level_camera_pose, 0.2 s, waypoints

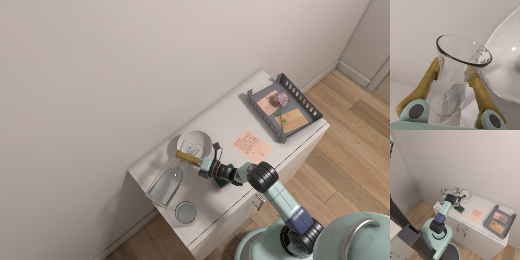R -112 1042 433, -92 4 40, 11 98 15, 53. Camera 1965, -5 88 46, 100 6 0
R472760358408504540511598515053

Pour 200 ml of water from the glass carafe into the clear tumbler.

R472761359408502539505600507043
